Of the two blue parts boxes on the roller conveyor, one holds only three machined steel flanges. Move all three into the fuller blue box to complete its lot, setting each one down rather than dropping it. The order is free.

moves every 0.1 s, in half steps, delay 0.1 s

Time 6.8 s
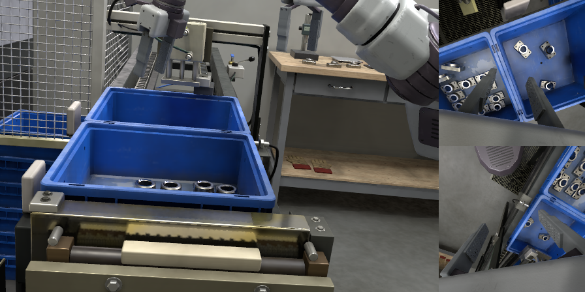C517 R546529542500600500429500429104e606457557 L466550523478596516550497587055e506474453

L476576561502482501500
L477578557502482501500
L479584548500480502500
L481588542500480502500
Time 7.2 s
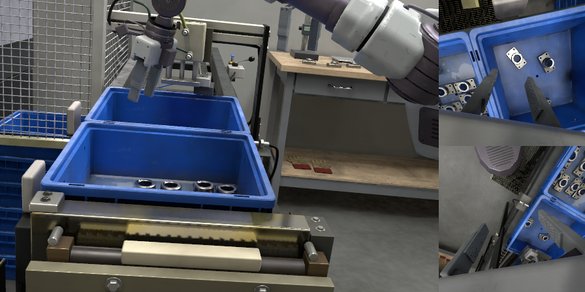C517 R546529542500600500429500429104e606457557 L460567535477596513538497592055e504484470

L487588530500480500500
L489582521502482500500
L493566512502486501500
L496548507500490502500
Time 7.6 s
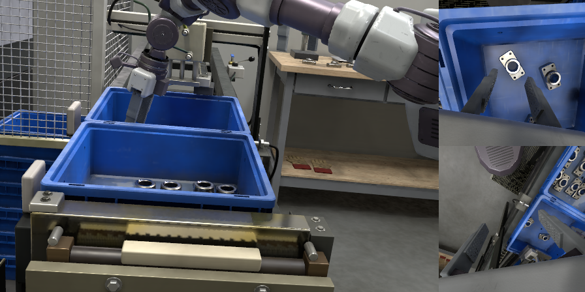C517 R546529542500600500429500429104e606457557 L457585541476597510525497597055e504497482

L501524504
hold
L504498499
hold
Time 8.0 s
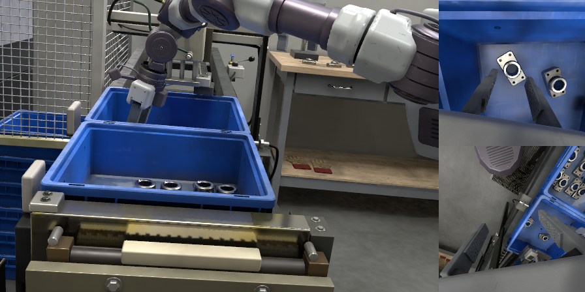C517 R546529542500600500429500429104e606457557 L456590542475596509522497597055e504502485

hold
hold
L498510500
L493524504500502502500
L489532505
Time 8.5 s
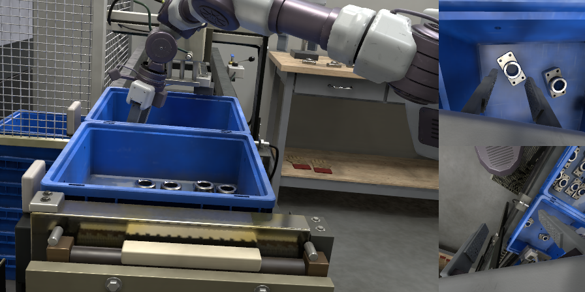C517 R546529542500600500429500429104e606457557 L456590542475596509522497597055e504503485

L489530505500502500500e504538518
L490522502e504538518
L494516501e503532514
Le502520510
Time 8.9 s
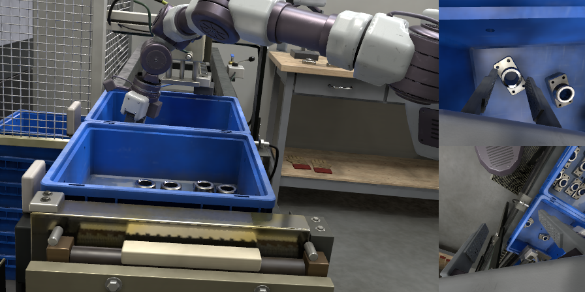C517 R546529542500600500429500429104e606457557 L453597543475596510524497597055e504509487

hold
L504498499
L504498499500500500460
L504500499500500500460
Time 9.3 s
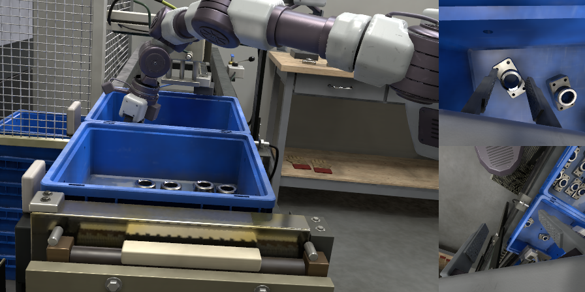C517 R546529542500600500429500429104e606457557 L452598543475596510524497597055e504511488

L503500497500500502460
L503500497500500502460
L503498497500500500460
hold
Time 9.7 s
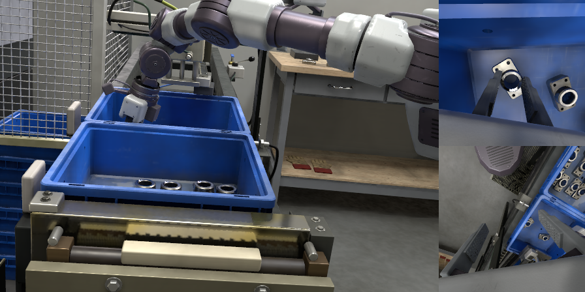C517 R546529542500600500429500429104e606457557 L452598543474596510524497597039e504511487

hold
hold
L504496499
hold
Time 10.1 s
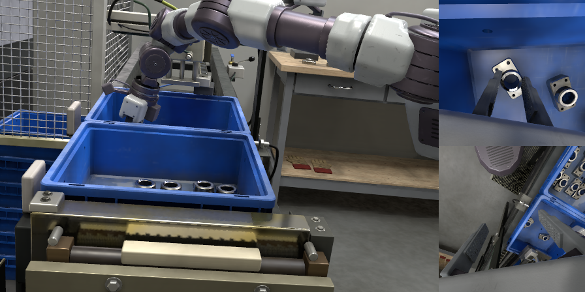C517 R546529542500600500429500429104e606457557 L452598543474596510524497597039e504511488

hold
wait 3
L505496497
hold
hold
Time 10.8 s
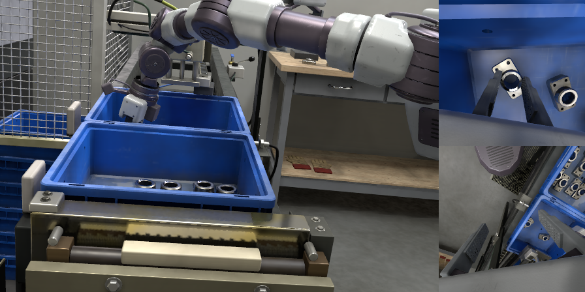C517 R546529542500600500429500429104e606457557 L452598543475596509524497597039e504511488

hold
L505476497500502500500
L507454496500504500500
L511422493500508502500
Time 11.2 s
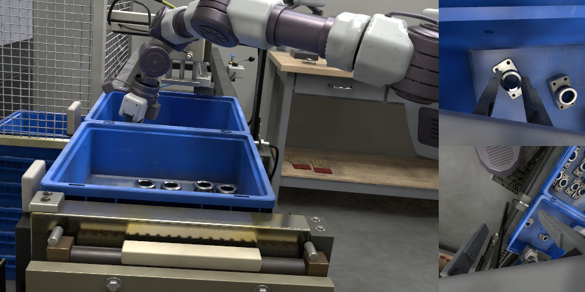C517 R546529542500600500429500429104e606457557 L452596543475596510525497597039e504510487

L516402488500512502500
L516388480500516502500
L517388469500520500500
L515398451500522500500
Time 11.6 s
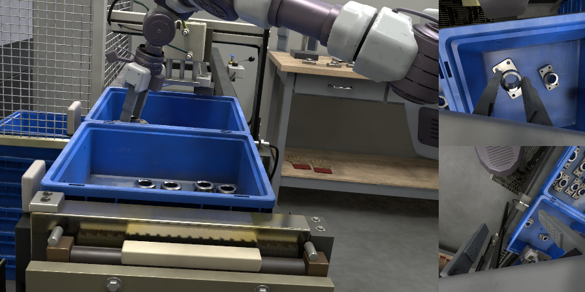C517 R546529542500600500429500429104e606457557 L454577540475596512534497594039e503498480

L513412435500522500500
L510436413500520500500
L506460398500520500500
L504488390500518500500
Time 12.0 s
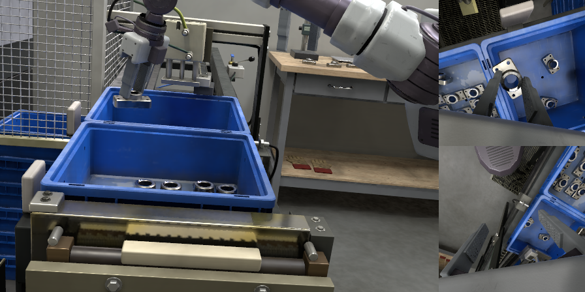C517 R546529542500600500429500429104e606457557 L456563528476596516546497589039e501487463

L504508390500518500500
L503526394498516500500
L503540401498514500500e494530407
L501552409500514500500e496536417
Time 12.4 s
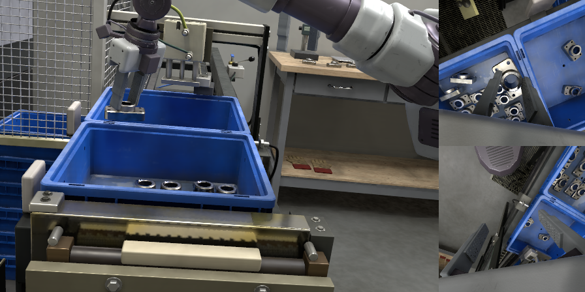C517 R546529542500600500429500429104e606457557 L456565504478596518558497582039e498488439

L498562416500514500500e498542424
L499568426500512498500
L498568439500508500500e498556449
L500556457500506500500e498550466
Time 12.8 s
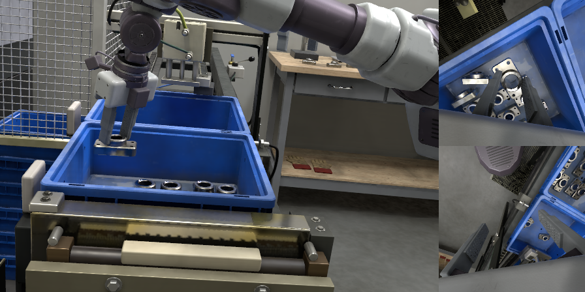C517 R546529542500600500429500429104e606457557 L455579487481596520565497576039e498497422

L501544471500504500500e498536482
L502522489e499516494
L503504497e499504502
hold
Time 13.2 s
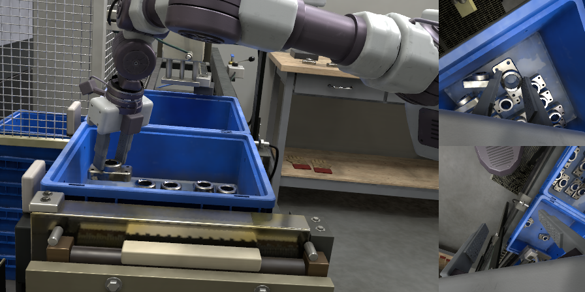C517 R546529542500600500429500429104e606457557 L454588482481596521567497574039e498504416

hold
hold
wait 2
L502496501
hold
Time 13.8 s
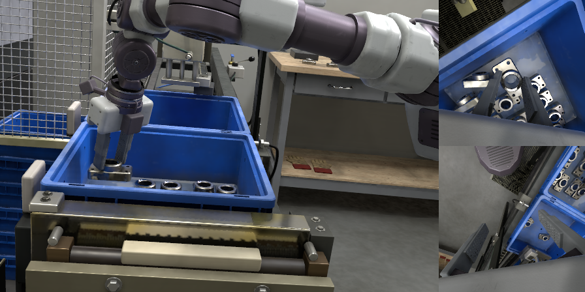C517 R546529542500600500429500429104e606458557 L454588482481596521567497575039e498504416

hold
hold
L500502500500500502500
L496510501
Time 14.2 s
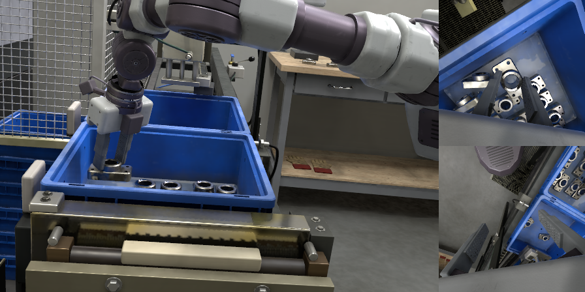C517 R546529542500600500429500429104e606458557 L454588483481596521567497575039e498504417

L498518500499502502500
L500522502
L502526501
L504528501
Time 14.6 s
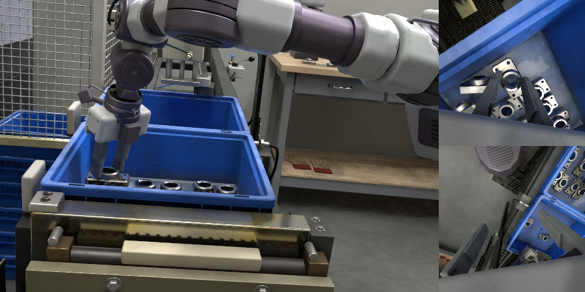C517 R546529542500600500429500429104e606458557 L453593483480596520567498574039e497506418

L504526501
L504524501
L502516501
L504510499e497518503
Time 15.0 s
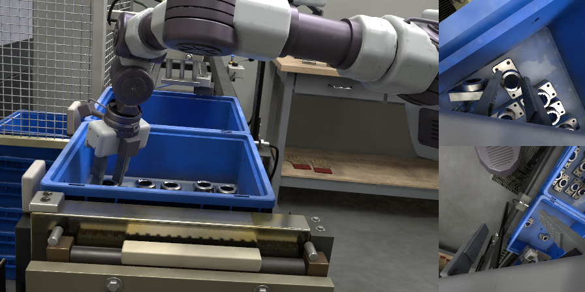C517 R546529542500600500429500429104e606458557 L453599483480596520567498574039e496509419

L504502499
hold
hold
hold
L502502500500500500514
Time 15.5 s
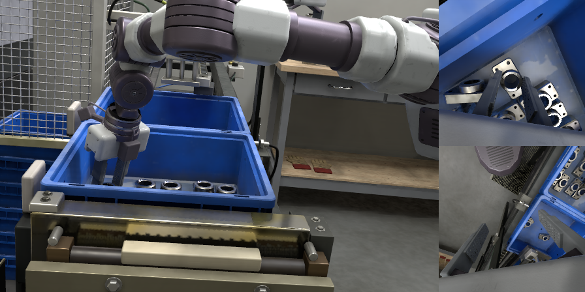C517 R546529542500600500429500429104e606457557 L453600483480596521567498574039e496511418

L502502500500500500509
L502500500
hold
L502494501
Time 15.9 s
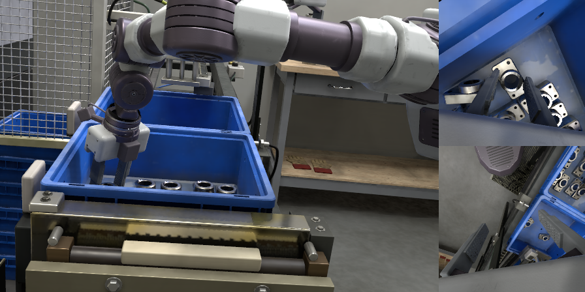C517 R546529542500600500429500429104e606457557 L453601483480596521567497574048e496511418

L505476503
L506454507502502501500
L507428519503504503500
L509414531505506505500
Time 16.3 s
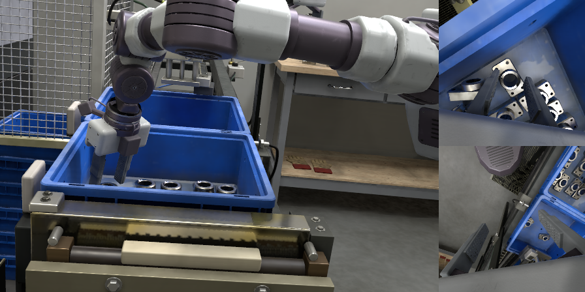C517 R546529542500600500429500429104e606457557 L453597484480596522568497574048e496510418

L512408549506510507500
L513410561506512509507
L514418575508514508500e499460537
L516428585511514510500
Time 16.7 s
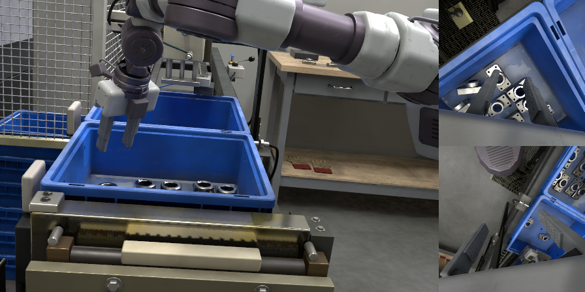C517 R546529542500600500429500429104e606457557 L455579493477594527572498569049e497503420

L517442595511514510500
L516458601511514510500
L516478607513514509500
L514494610513514509500
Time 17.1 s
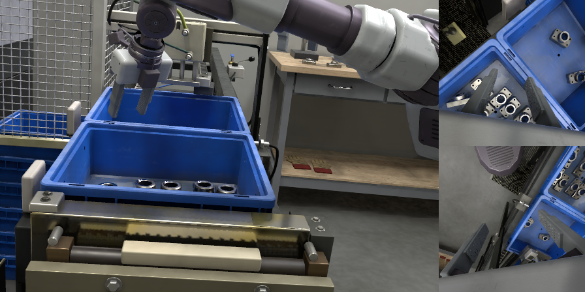C517 R546529542500600500429500429104e606457557 L458567512474590536579498561055e496497429

L516510609513514509500
L516520607513514509500
L516532601514512509500e494524567
L516542599514512509500
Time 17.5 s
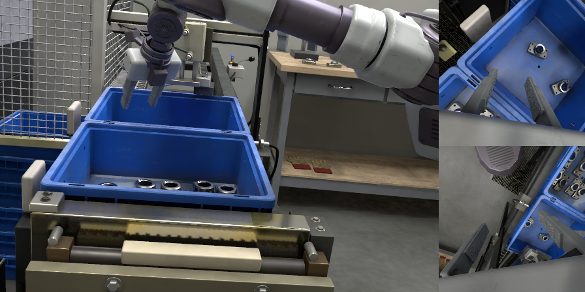C517 R546529542500600500429500429104e606457557 L460569534473585546585498553055e494499443

L517550595514512507500
L516556591512512507500
L514556585512510507500
L512554577512508505500
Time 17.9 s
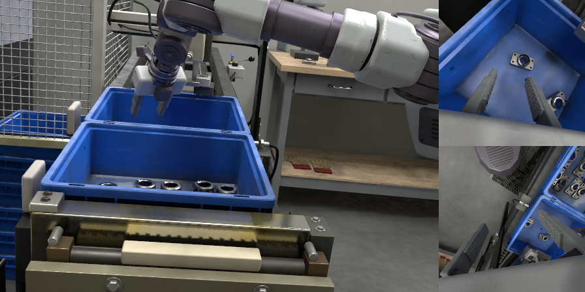C517 R546529542500600500429500429104e606457557 L463577552473580554589498546055e494506456

L508544560509506504500
L506534542507506504500
L503518522
hold
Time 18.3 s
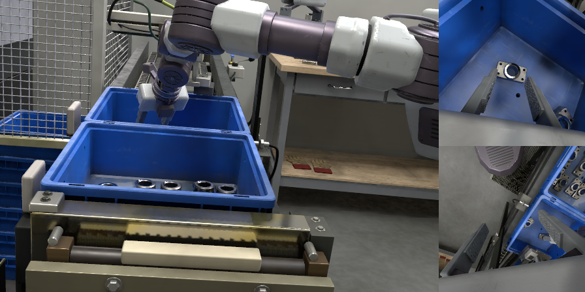C517 R546529542500600500429500429104e606457557 L464588568474575561591498541055e495514465

hold
hold
hold
L496508509
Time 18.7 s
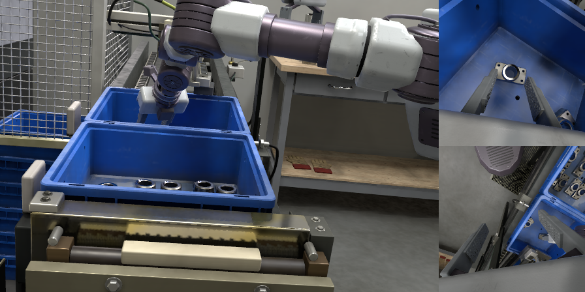C517 R546529542500600500429500429104e606457557 L464589568474574562592499540055e495515466

L492516518
L492522525
L493522522
L496518517
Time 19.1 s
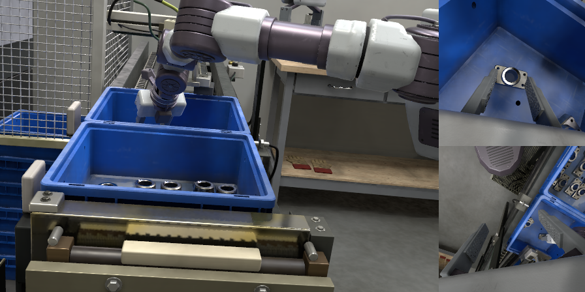C517 R546529542500600500429500429104e606457557 L463592572474574562592498540055e496517470

L498514511
L499504506
hold
hold
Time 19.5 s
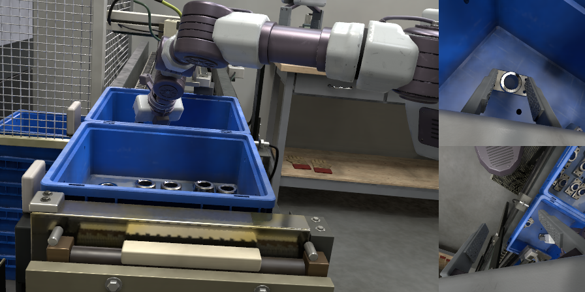C517 R546529542500600500429500429104e606457557 L462595574474574562592498540055e497520473

L503498497498500500460
L503498497498500500460
L502498500500500500460
L502498501500500500460
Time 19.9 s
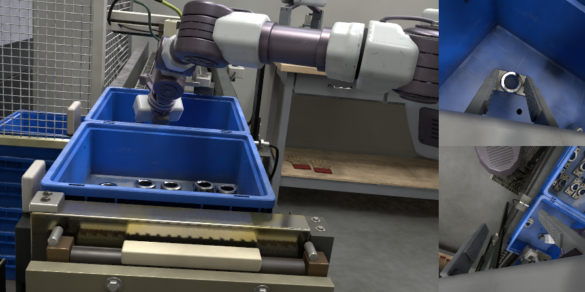C517 R546529542500600500429500429104e606457557 L461596574474575561592499540046e497520473

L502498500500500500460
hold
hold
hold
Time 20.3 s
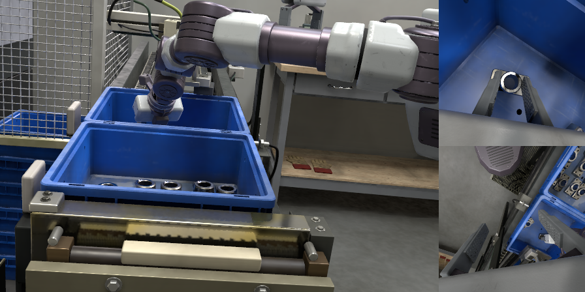C517 R546529542500600500429500429104e606457557 L461596574474575561592499540039e497520474

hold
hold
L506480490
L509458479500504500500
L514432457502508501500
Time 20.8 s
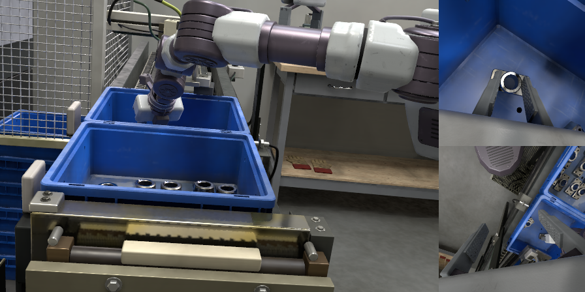C517 R546529542500600500429500429104e606457557 L462594573474575561592499540039e497519473

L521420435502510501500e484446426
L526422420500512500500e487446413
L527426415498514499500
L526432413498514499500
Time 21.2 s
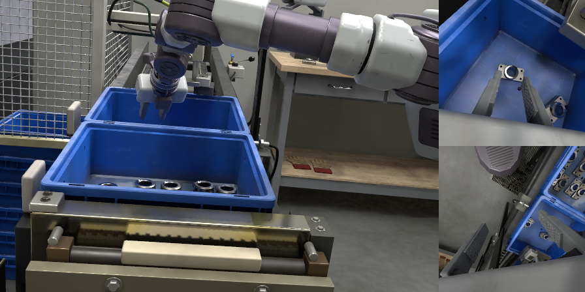C517 R547529541500600500429500429104e606457557 L465579560478574564594499533039e494509458

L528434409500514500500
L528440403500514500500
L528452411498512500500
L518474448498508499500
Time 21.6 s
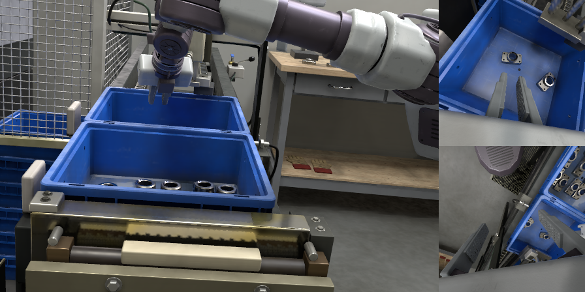C517 R546529542500600500429500429104e606457557 L470566541484574566597500525015e494503436

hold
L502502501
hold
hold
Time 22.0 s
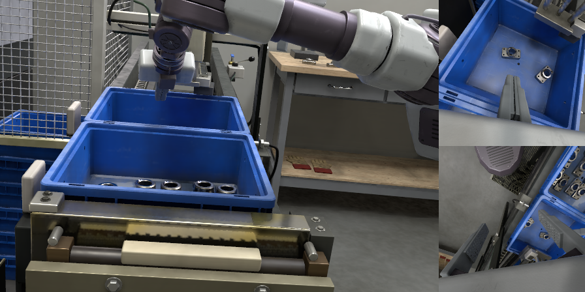C517 R546529542500600500429500429104e606458557 L471565537486574565598499522000e495502430

hold
L501508512500498500540
L495522532500496500540
R503500503 L492540553500492500540
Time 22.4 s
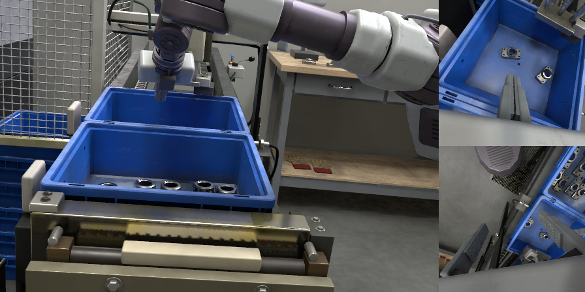C517 R546529541500600500429500429104e606457557 L471566538485574565597499523003e495503431

L487550565500488502540
L486558569500488502540
L486562571500486500500
L488558569500486500500
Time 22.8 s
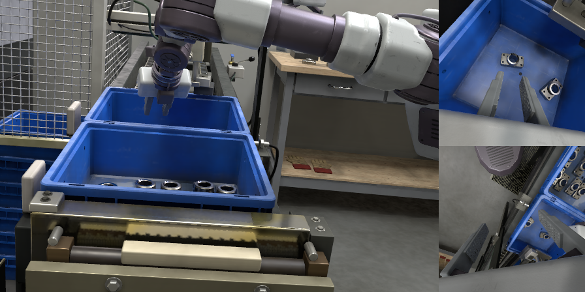C517 R546529542500600500429500429104e606457557 L468577552481575564595499530037e493507444

L488552562502488501500
L491542549502492501500
L492532535500494502500
L496514519
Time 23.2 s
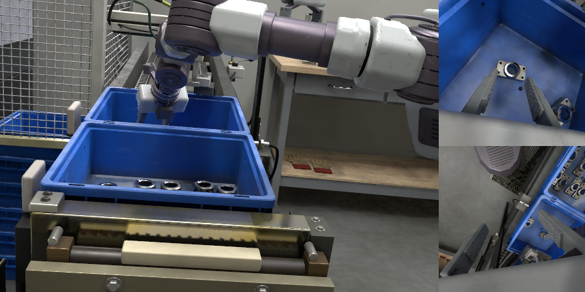C517 R546529542500600500429500429104e606457557 L465588563476574562593499537054e493514459

hold
hold
L504498499
hold
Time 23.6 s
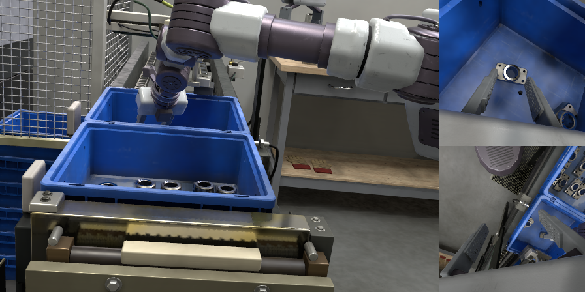C517 R546529542500600500429500429104e606457557 L464589565475574562593499538054e494515462

hold
L498506511
L495516522
L494522526500500498500
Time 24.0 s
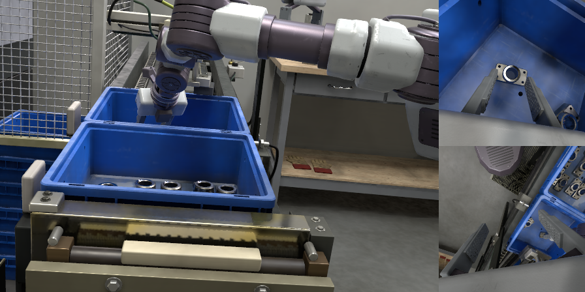C517 R546529542500600500429500429104e606457557 L464590566475574562593499538054e494516463

L495522524
L496516517
L498512511
L499504504
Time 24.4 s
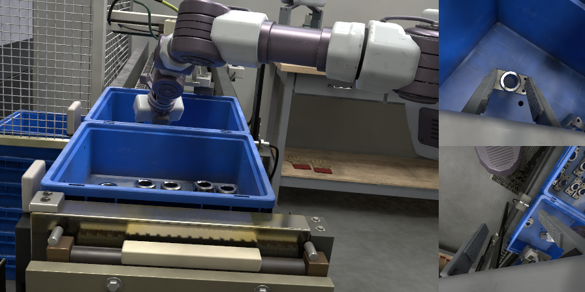C517 R546529542500600500429500429104e606457557 L462595571476575562593498538054e495519469

hold
hold
L504498501500500502460
L504498501500500502460
L504500499500500500460
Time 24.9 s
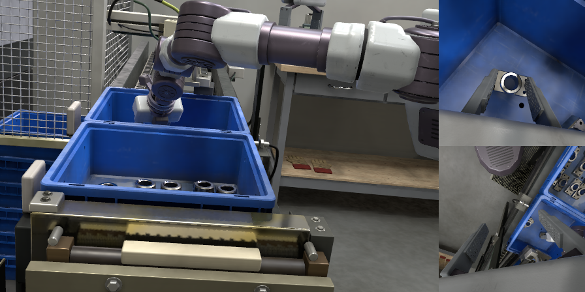C517 R546529542500600500429500429104e606457557 L462595571476575562593499538053e496520470

L502500500500500500460
L502498500500500500461
hold
hold
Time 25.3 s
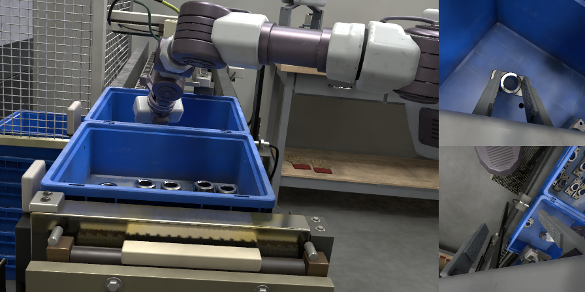C517 R546529542500600500429500429104e606457557 L462596571476574562593499538039e496520470

hold
hold
hold
L505480488500502500500
L507460478
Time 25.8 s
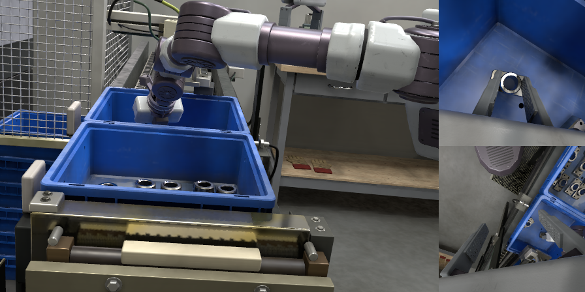C517 R546529542500600500429500429104e606457557 L462596571476574562593499538039e496520470

L509432459500506502500e490458457
L515416441500508502500e488450435
L519412424502510501500e490448414
L520418419502512500500
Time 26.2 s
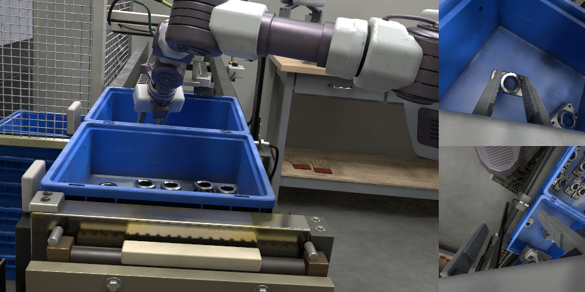C517 R546529542500600500429500429104e606457557 L463586564477575562594499535039e494513460

L519424415500514500500
L521428415500514500500
L521434407500514500500
L522442402500512500500
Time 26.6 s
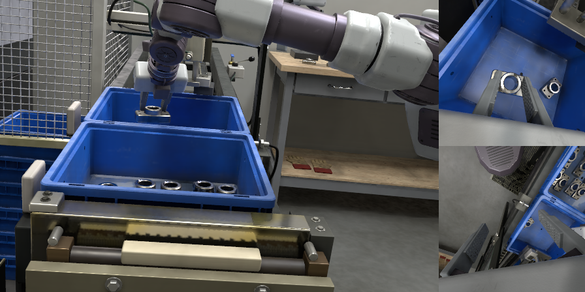C517 R546529542500600500429500429104e606458557 L467571546483574564596499526039e493504440

L520456396500512500500
L522470394500514502500
L524488393502514500500
L523506398502514500500
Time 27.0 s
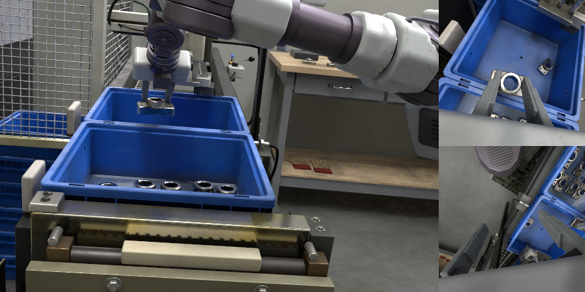C517 R546529542500600500429500429104e606458557 L470563528488575565598500519039e497504419

L521534415500512500500
L520556438500510502500e522530445
L517576469500508500500
L514576497500506500500
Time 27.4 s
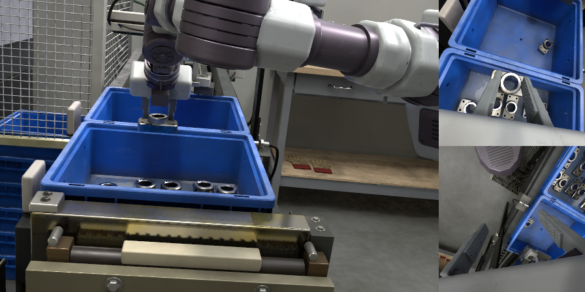C517 R546529542500600500429500429104e606458557 L475569507494574567600500509039e502511402

L508568506500504500500
L506552507
L505526503
L504506501
